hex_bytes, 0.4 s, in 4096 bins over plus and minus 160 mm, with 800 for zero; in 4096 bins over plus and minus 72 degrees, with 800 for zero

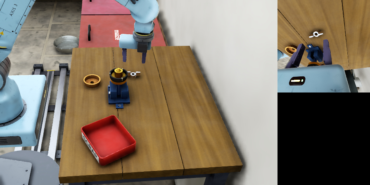R 37 589 892, 0 100 7, 100 0 -7, 54. Camera 666, 3 64 77, 100 -4 0

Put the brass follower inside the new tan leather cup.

6C173C5F979096EA39725
